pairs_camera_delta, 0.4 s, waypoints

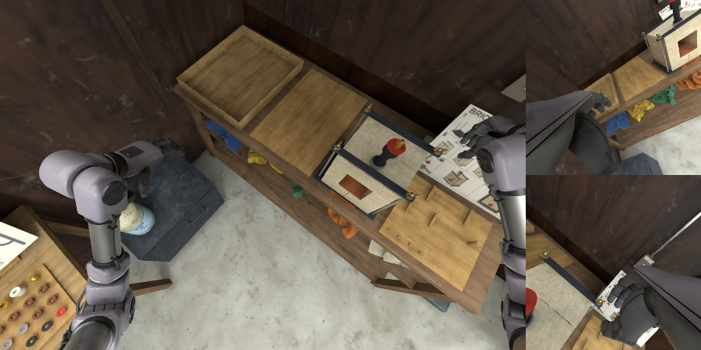R 504 -67 567, 0 36 93, 56 -77 30, 30, tips 15 25 124, 22 69 125, 5 70 125, -11 40 66, -27 38 59. L -271 -7 619, 0 36 93, -50 81 -32, 96, tips 15 25 117, 27 -118 116, 5 -119 117, -17 -119 114, -42 -113 95. Base. Head 0 68. Camera 934, 0 -37 -93

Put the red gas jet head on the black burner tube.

R: position x=+6 y=+15 z=-6 rotation rx=-0.1 ry=+2.0 rz=+5.1 grip=-1 thumb thumb_x=+0 thumb_y=+0 thumb_z=+0 index index_x=+0 index_y=+0 index_z=+0 middle middle_x=+0 middle_y=-1 middle_z=+0 ring ring_x=+0 ring_y=+0 ring_z=+0 little little_x=+0 little_y=+0 little_z=+0 | L: position x=+1 y=+1 z=+0 rotation rx=+0.0 ry=-0.1 rz=+0.0 grip=-1 thumb thumb_x=+0 thumb_y=+0 thumb_z=+0 index index_x=+0 index_y=-1 index_z=-1 middle middle_x=+0 middle_y=-1 middle_z=+1 ring ring_x=+0 ring_y=+0 ring_z=+0 little little_x=+0 little_y=-2 little_z=-1 | base forward=+0 left=+0 turn_left=+0.0
